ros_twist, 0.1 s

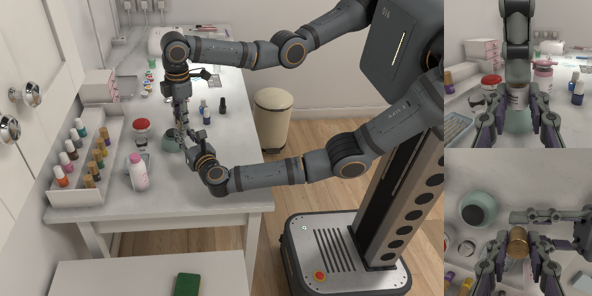R 650 -59 162, 0 -1 -100, -44 90 -1, 25. L 648 -55 117, 42 -91 0, -91 -42 1, 24. Camera 594 742 746, -6 -75 -66, -100 8 1

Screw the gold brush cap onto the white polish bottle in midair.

right_twist: {linear: {x: 0.000, y: 0.000, z: 0.000}, angular: {x: 0.00, y: 0.00, z: 0.00}}
right_gripper: {position: 0.035}
left_twist: {linear: {x: 0.000, y: 0.000, z: 0.000}, angular: {x: 0.00, y: 0.00, z: 0.00}}
left_gripper: {position: 0.000}
